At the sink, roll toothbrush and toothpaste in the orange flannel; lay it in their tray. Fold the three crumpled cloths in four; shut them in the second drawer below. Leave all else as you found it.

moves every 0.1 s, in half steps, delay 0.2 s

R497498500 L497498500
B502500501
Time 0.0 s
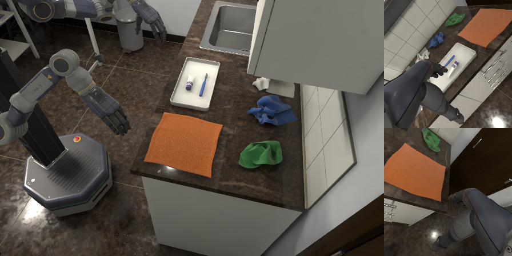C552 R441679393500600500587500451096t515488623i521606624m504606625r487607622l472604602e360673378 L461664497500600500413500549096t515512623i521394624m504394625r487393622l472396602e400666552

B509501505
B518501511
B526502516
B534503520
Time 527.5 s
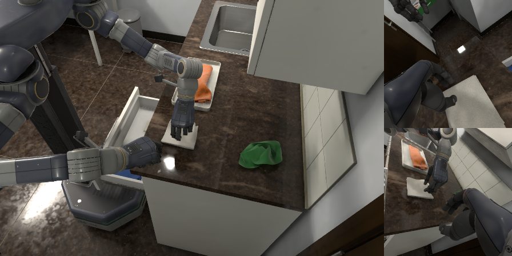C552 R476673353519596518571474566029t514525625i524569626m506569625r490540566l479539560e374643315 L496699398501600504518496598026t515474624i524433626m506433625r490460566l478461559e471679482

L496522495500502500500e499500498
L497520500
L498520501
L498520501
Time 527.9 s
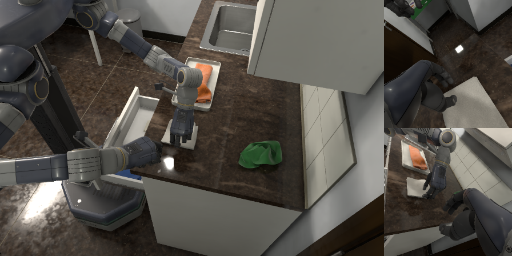C552 R476673353519596518571474566029t514525625i524569626m506569625r490540566l479539560e374643315 L496704395501600506521494598026t515474624i524433626m506433625r490460566l478461559e470679480

L498518501
L498514501
L497510502
L497508502
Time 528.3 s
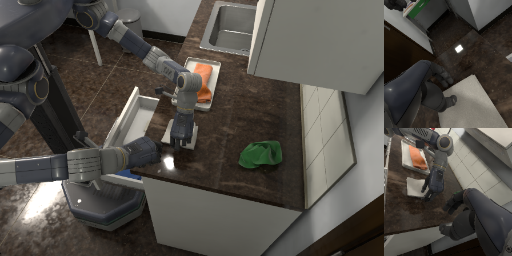C552 R476673353519596518571474566029t514525625i524569626m506569625r490540566l479539560e374643315 L496709394501600506520494598026t515474624i524433626m506433625r490460566l478461559e469681480

hold
hold
hold
hold
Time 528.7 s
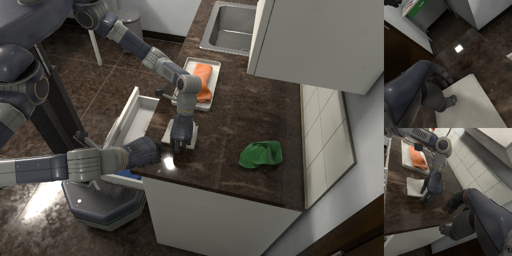C552 R476673353519596518571474566029t514525625i524569626m506569625r490540566l479539560e374643315 L496711394501600506520494598026t515474624i524433626m506433625r490460566l478461559e468682480

hold
hold
L498498504
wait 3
Lt500497499i500502499m500502499
Lt500491498i500505499m500504499r500500499l501500499
Lt500497500i500502500m500502500r500501500l501500500
Lt501492498i499504499m500504499r500500498l500500498
Lt500503501i500499500m500499500r500500501l500500501
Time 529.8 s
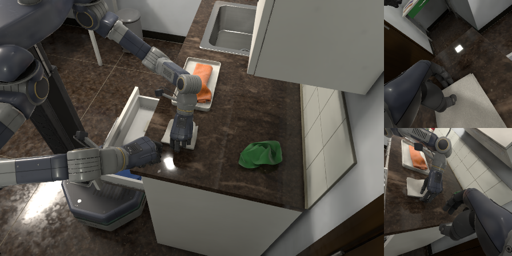C552 R476673353519596518571474566029t514525625i524569626m506569625r490540566l479539560e374643315 L496711394501600506520494598021t515471624i524435625m506435625r490460566l478461559e468682480

Lt500497499i500502499m500502499r500500499l500500499
Lt499503502i501500501m500500501r500500501l500500501
Lt500497500i500501500m500502500
Lt501490497i499504499m500505498r500499498l500500498
Lt500502500i500500501m500500501r500500501l500500501
Lt500501501i500499501m500499501r500500501
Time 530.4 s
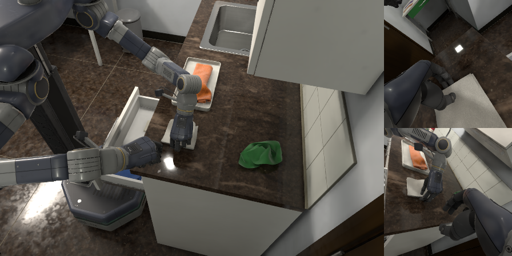C552 R476673353519596518571474566029t514525625i524569626m506569625r490540566l479539560e374643315 L496711394501600506520494598016t515468624i524437625m506437625r490460566l478461559e468682480

Lt500496500i500502500m500501500r500500499l501500500
Lt501484495i499508497m500507497r500500497l501500497
Lt501484495i499508497m500508497
Lt501488495i499506498m500507498r500500497l501500497
